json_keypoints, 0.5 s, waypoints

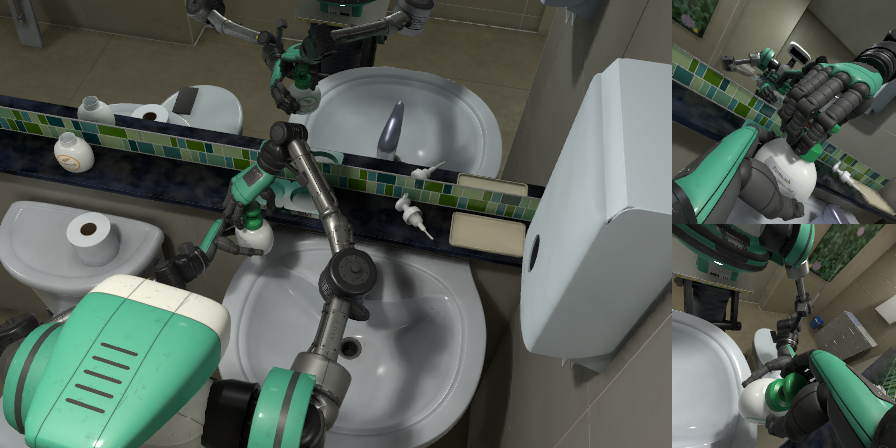R 504 -6 1142, 0 0 -100, -67 75 0, 56, tips 15 12 124, 21 82 126, 4 82 126, -12 82 122, -27 84 110. L 504 -5 1078, 36 -90 -25, -93 -34 -12, 77, tips 12 -1 125, 21 -96 127, 4 -89 125, -12 -91 122, -27 -92 108. Base. Camera -324 -346 2310, 58 11 -80, 20 -98 1
{"right": {"points": [504.3, -5.4, 1261.7, 529.1, -33.8, 1141.7, 478.7, 22.6, 1141.8], "thumb": [15.4, 11.5, 124.3], "index": [20.6, 82.4, 125.5], "middle": [4.1, 82.0, 125.7], "ring": [-12.4, 81.6, 121.5], "little": [-27.5, 83.6, 110.3]}, "left": {"points": [460.9, 103.2, 1107.8, 459.1, -21.1, 1072.1, 549.4, 11.8, 1084.0], "thumb": [12.3, -0.9, 124.6], "index": [20.6, -96.5, 126.6], "middle": [4.0, -89.0, 125.1], "ring": [-12.3, -91.0, 121.5], "little": [-27.1, -91.6, 108.3]}, "base": [0.0, 0.0, 0.000]}

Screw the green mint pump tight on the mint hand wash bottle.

{"right": {"points": [505.1, -4.9, 1258.9, 520.0, -22.5, 1138.9, 489.3, 12.5, 1139.0], "thumb": [16.4, 35.2, 120.7], "index": [20.8, 66.9, 124.0], "middle": [4.1, 70.4, 123.8], "ring": [-12.4, 69.4, 121.6], "little": [-27.3, 71.3, 109.4]}, "left": {"points": [459.9, 101.9, 1108.3, 465.5, -20.1, 1074.2, 542.0, 8.3, 1084.2], "thumb": [17.4, -39.9, 120.6], "index": [19.6, -82.5, 128.6], "middle": [4.7, -78.6, 124.4], "ring": [-12.4, -91.3, 121.5], "little": [-27.4, -93.2, 108.3]}, "base": [0.0, 0.2, 0.000]}
